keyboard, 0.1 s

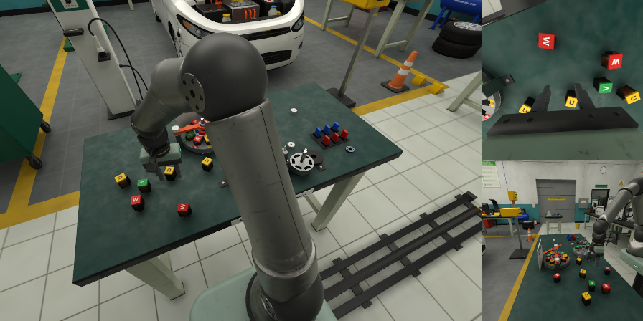R -238 565 427, 1 100 0, -98 0 -20, 48. Camera 671, 0 75 66, 100 0 0

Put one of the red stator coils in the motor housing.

> a24 f4 s13 q1
